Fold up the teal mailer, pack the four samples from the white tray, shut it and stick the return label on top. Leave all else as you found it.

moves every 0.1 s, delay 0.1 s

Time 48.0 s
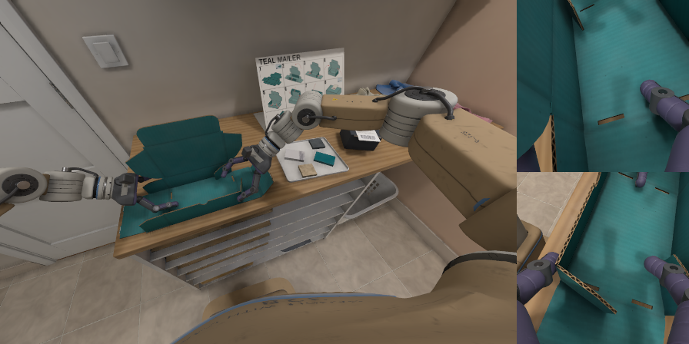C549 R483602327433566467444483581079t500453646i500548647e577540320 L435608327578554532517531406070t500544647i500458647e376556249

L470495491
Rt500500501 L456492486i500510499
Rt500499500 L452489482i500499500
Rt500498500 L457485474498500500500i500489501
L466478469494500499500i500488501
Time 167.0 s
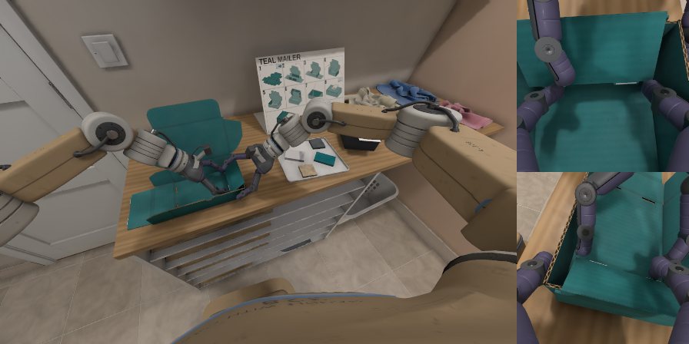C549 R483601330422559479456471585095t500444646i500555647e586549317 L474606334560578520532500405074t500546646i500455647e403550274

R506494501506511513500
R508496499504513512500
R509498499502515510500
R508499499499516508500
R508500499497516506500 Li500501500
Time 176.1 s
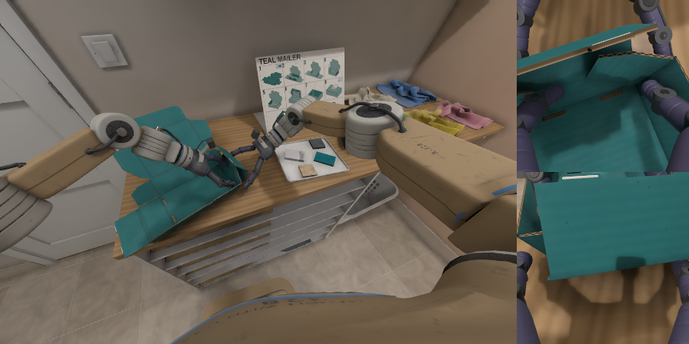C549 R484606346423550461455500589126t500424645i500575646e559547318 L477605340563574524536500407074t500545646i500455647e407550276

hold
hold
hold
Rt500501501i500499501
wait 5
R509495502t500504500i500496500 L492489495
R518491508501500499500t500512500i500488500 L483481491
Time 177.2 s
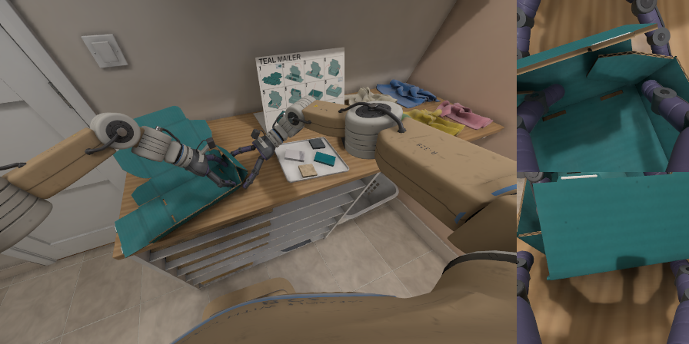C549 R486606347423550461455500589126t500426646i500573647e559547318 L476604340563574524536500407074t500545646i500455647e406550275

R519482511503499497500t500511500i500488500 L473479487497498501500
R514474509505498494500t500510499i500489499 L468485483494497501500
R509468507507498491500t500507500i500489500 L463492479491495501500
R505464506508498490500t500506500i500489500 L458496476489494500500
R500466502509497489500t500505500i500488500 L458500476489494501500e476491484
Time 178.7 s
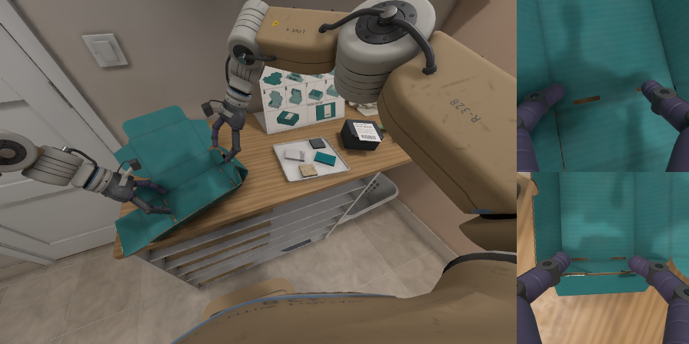C549 R473584342467593486440491580058t500461646i500535646e536513309 L431609318556581515548483414074t500545646i500455647e378546255

R490527488508499491500e477508489
R498531492507499492500e484512494
R504532495506500493500
R507531497505500494500
R508529497505500495500 L501498499
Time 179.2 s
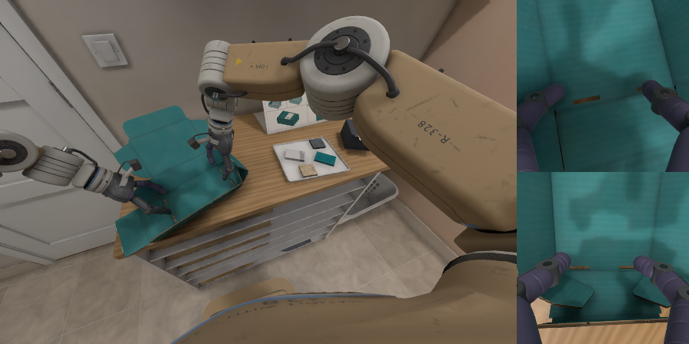C549 R471600339481598496438491578060t500461646i500538647e529519307 L431609318556581515548483414074t500545646i500455647e378546255

R509525497504500496500
R511521496503501497500
R511511495501502498500 L501499502500501500500
R511504494500502499500 L500499504
R510499494500504500500 L502498505500502501500
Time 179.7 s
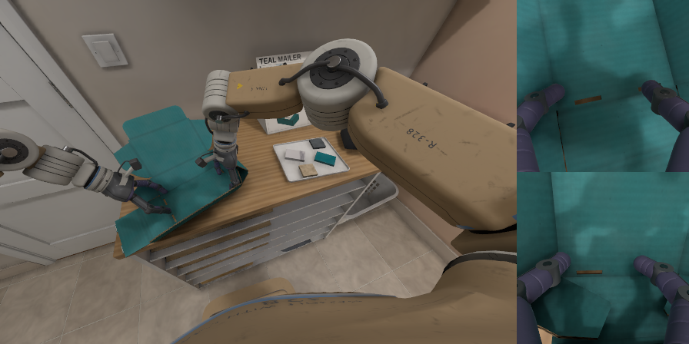C549 R475609338486599500439491579060t500461646i500538647e531522309 L431609319557581514547482413073t500545646i500455647e379546256

R509498493500506500500 L503498505500503501500
R509498493500507500500 L505498505500504500500
R510499492500507500500 L506499506500504500500i500499500
R510499492500508500500 L507499506500504500500
R510499492500508500500 L507498506500505500500
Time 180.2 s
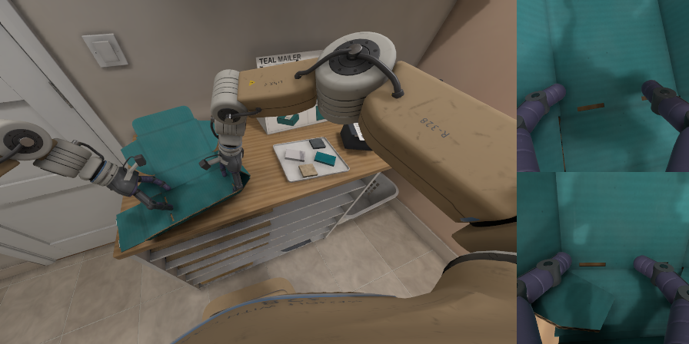C549 R479609335486599502449491586060t500462646i500538647e537521312 L433609322557581510541482411073t500545646i500456646e384544262

R510499492500508500500 L507499506500505501500i500498500e515489515
R510499492500508500500 L507499507500505501500e516488515
R509499491500509500500 L507499506500504500500e516491515
R509499492500509500500 L507499506500504500500e519495514
R508498492500508500500 L507498505500504500500i500497500
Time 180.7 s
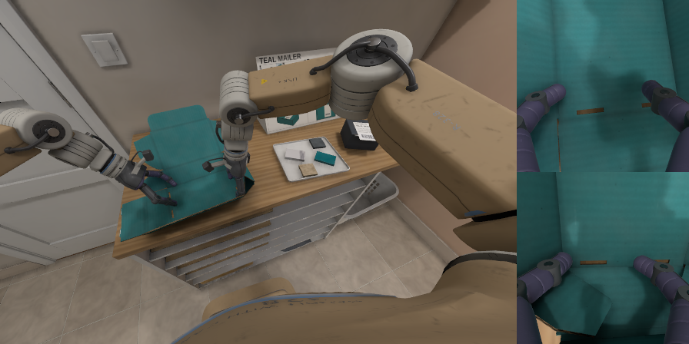C549 R483609331487599505463491592059t500462646i500538647e542521314 L435609326558581505533482407073t500546646i500456646e391540268

R508499493499506500500 L507499504500504501500
R506499494500505500500 L506498503
R503499495499504501500t500498499 L505498502501502500500
R493498498497502504500 L504497499
R482497500495500507500 L503496496
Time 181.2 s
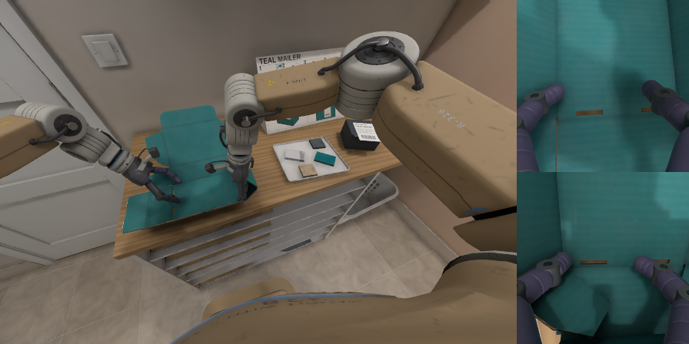C549 R483609329484599503472492596061t500460645i500538647e545522315 L438609328558581503529483406075t500546646i500454646e396538272

R475498500493500511500t500500501 L503495494
R472499498492502514500t500501501e502523505 L503495494i500501500
R473501498492503516500e507528505
R474502497493503516500e507527504
R479504497494503514500
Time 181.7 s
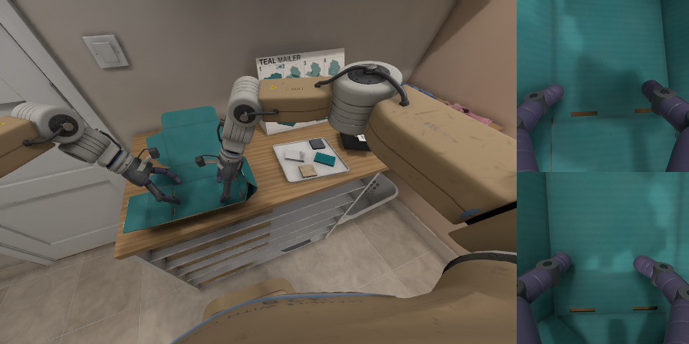C549 R468610328460591491476499597060t500461646i500538647e546532317 L438608326558581503529483406075t500545646i500454646e394538270

R484505497496502511500
R491508497498501507500
R496510498
R499510498
hold
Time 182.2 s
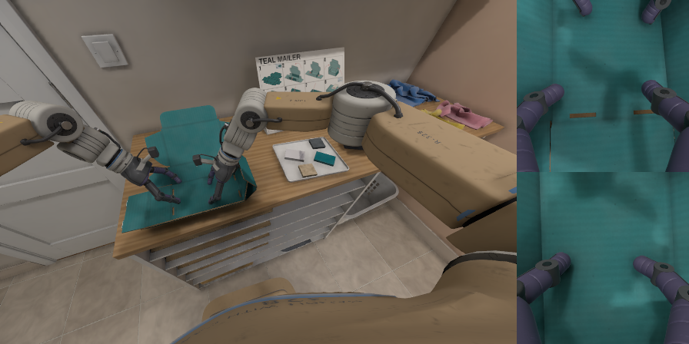C549 R463611328452587489477500597060t500461646i500537646e547537318 L438607327558581503529483406074t500545646i500454646e393538271

Ri500501501
hold
Ri500502501
Rt500501501
Rt500502501i500502502
L499499498
Ri500503502
hold
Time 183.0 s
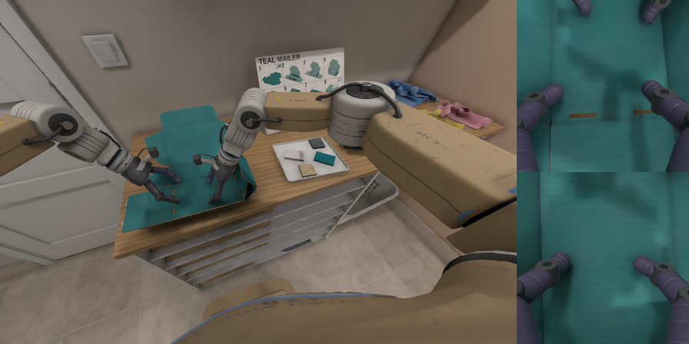C549 R464611328452587489477500597060t500461646i500537646e547537318 L437608327558581503529483406074t500545646i500454646e393538271

hold
L485487490503496495500t500497500i500505500
L470475482507491491500t500491499i500514499e449504456
Ri500504502 L458474481509489488500t500496500i500507500
Rt500503500 L458481486510489486500t500502500i500498500
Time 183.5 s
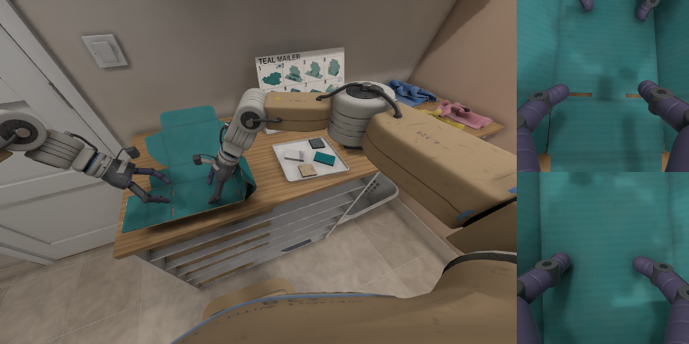C549 R464611328452587489478500597060t500461646i500537646e547538318 L428601322565575515537487408059t500539646i500464646e378540257

Ri500504502 L457489493510489486500
L457495500509489487500
Ri500504502 L462503515509490487500
Ri500505502 L471510530508490488500
Rt500503501 L483516541507492491500
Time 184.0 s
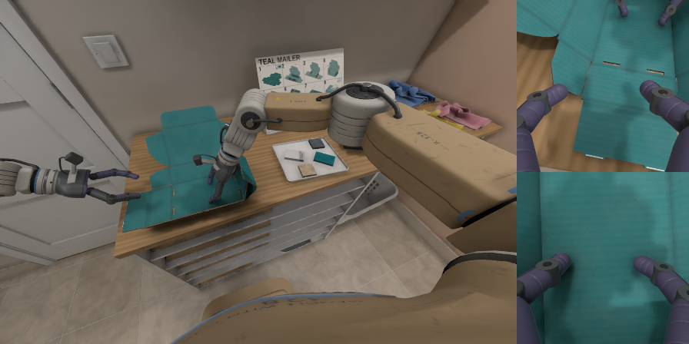C549 R464611329452587490478499597060t500461646i500537647e547538318 L408599328575554539551491414069t500544646i500458646e372547248

L493518545506493493500
L509512537504495496500
L523506526
R500510497i500506501 L530501516501498500500
L531499512
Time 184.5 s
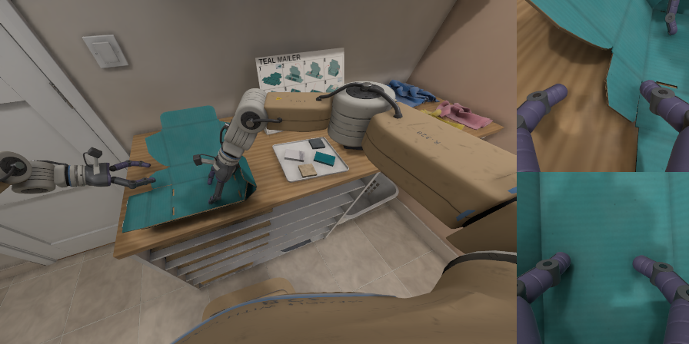C549 R464611328452587489478500597060t500461646i500537647e547537318 L413605344576546547556492418069t500544646i500458646e384551262

Ri500506501 L531499509
Rt500503500 L531499508
L529496508
L526494507e503503502
L518491500500502500500
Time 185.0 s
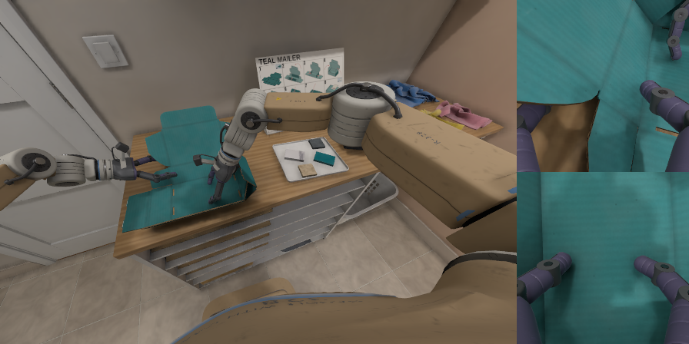C549 R464611328452587489477500597060t500462646i500538646e547538318 L428604349575546547557492418069t500544646i500458646e386555262

Ri500506502 L510489492500504500500
L505491484500505500500
L505495479501507499500
L506499476500508499500
L506502476501507500500
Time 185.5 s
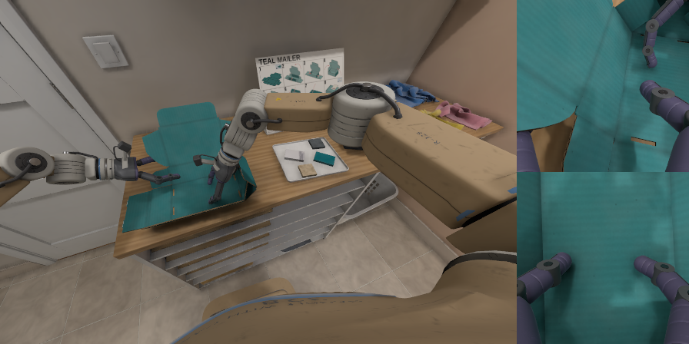C549 R464611328452587489478500597060t500462646i500538646e547538318 L432601341580545540548492413070t500544646i500457646e382555258

L506505476505507504500
R500510498500500499500 L506507477509508507500
L505510481511510508500
Rt500502501 L505513485510513509500i500503501
L504513490510514509500
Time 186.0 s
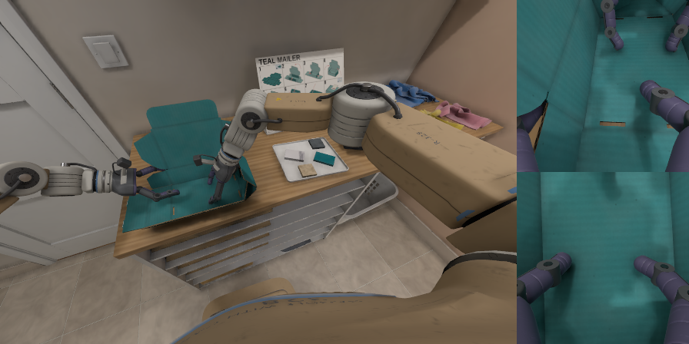C549 R464611328452587489478500597060t500462646i500538646e547538318 L434607331580550533531512406075t500544646i500452647e378557252

L503512493511512510500i500506500
Rt500502500 L501510495513510510500i500508500
L500509496513508509500i500509500
L500507497508505506500i500511500
Lt500493500i500512500
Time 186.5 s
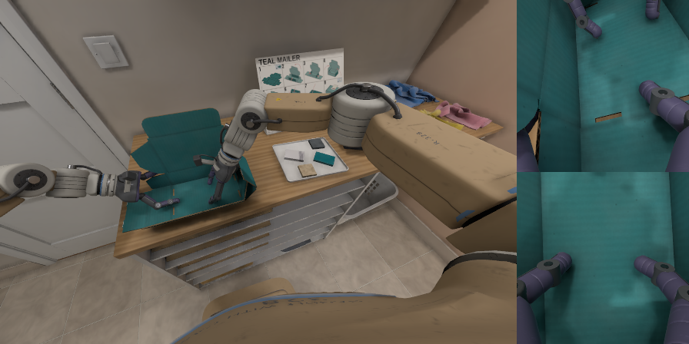C549 R463612329452587489478499597060t500463646i500539647e547538319 L435609330579553531516532406073t500542645i500452647e378555254

L497510500t500485498i500524497
Lt500480497i500532495
Lt500486498i500527496
R500507498t500495501i500512501 Lt500496501i500520498
R499491494t500489500i500521500 L501503495501501501500t500505502i500512499
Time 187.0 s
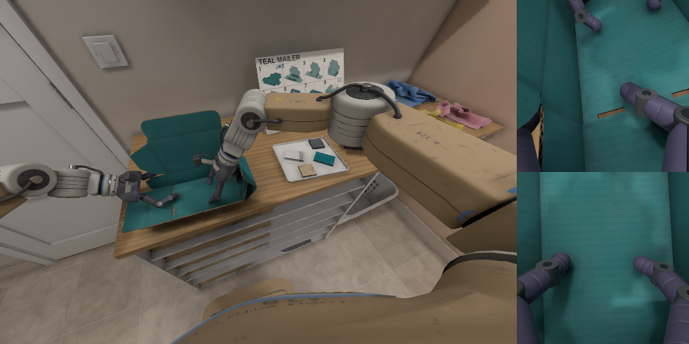C549 R464611328452587489478500597060t500461646i500537647e547538318 L434611330578554532515533407048t500524643i500459646e378556253

R498473491500500500500t500487500i500523500 Lt500507502i500509499
R502455490499499504500t500492500i500513499 Lt500509502i500507500
R511450491498499508500t500498500i500497499 Lt500510502i500505500
R518448493496498512500t500501500i500492500e541486507 Li500503500
R523451495496498514500 Lt500510502
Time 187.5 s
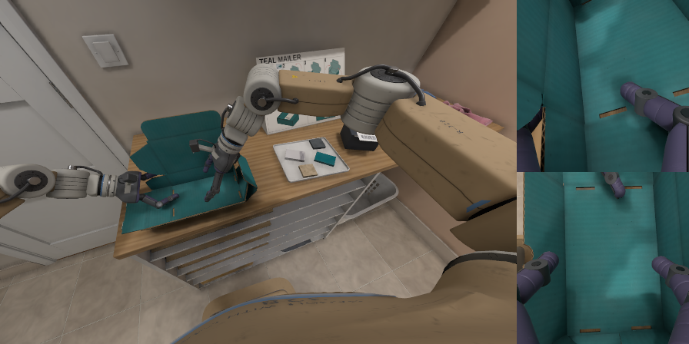C549 R466591324444582487477499597086t500450646i500552646e559530320 L435610330578554532515534407050t500525643i500458646e378555252

R532462497496501515500 Lt500510502i500502500
R542474499496504515500 Lt500511502
R550487502495507514500 Li500502500
R551494505496508512500
R551498506496509512500e566517476
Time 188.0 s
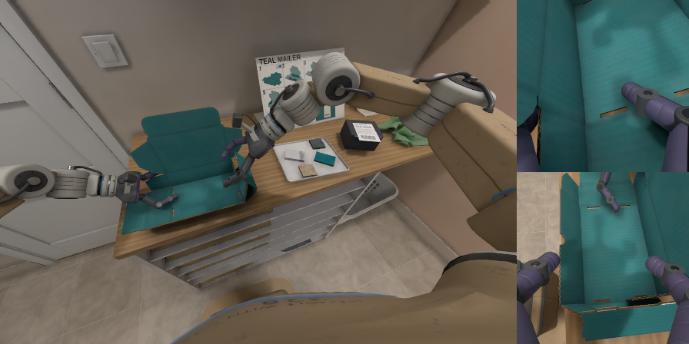C549 R486579325425565489485500599083t500450646i500550647e592537317 L434610329578554532515534407052t500526643i500457647e378555252

R550501505497510512500
R544513500500510512500 Li500502500
R535526495505510511500 Lt500511503
R525538490509511511500
R514541486511511509500
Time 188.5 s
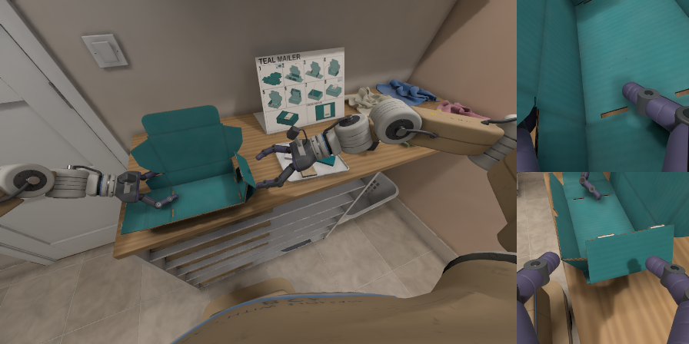C549 R506588325413548507504494600083t500450646i500549647e619547299 L434610330578554531514533407054t500527644i500456647e378555252

R501536485508514507500
R489526486505517506500
R482517487502519505500
R481510490501519503500
R482505497501516501500
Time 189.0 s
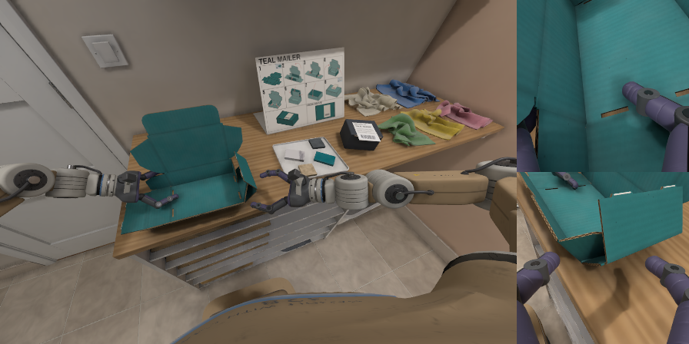C549 R501601320416539538536487592083t500450646i500549647e618564292 L434610330578554531514533407054t500527644i500456647e378555253

R483502503500514500500
R487500508
R491499511500503500500e488501510
R494498513500500500500
R495498511t500501500
